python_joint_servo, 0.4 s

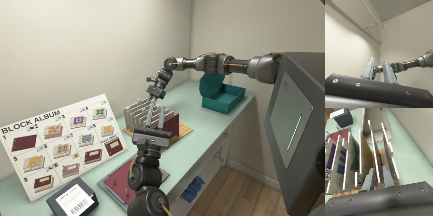R joints 77 46 -75 54 -62 27 -141, 686 -365 120, 33 63 -70, 88 -47 0, 22. L joints 27 17 -30 109 -25 29 37, 484 0 336, 7 -79 61, -95 -24 -21, 24. Torso joints 765. Base. Camera 299 459 620, 30 -82 -50, -95 -32 -5
right.servo_j([1.338, 0.801, -1.301, 0.942, -1.084, 0.465, -2.461])
right.gripper.move(0.022)
left.servo_j([0.477, 0.289, -0.523, 1.898, -0.429, 0.504, 0.645])
left.gripper.move(0.024)
torso.move(0.765)
base.move(0.000, 0.000, 0.000)

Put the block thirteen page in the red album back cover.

right.servo_j([1.340, 0.801, -1.302, 0.942, -1.085, 0.466, -2.462])
right.gripper.move(0.000)
left.servo_j([0.476, 0.289, -0.522, 1.899, -0.429, 0.503, 0.645])
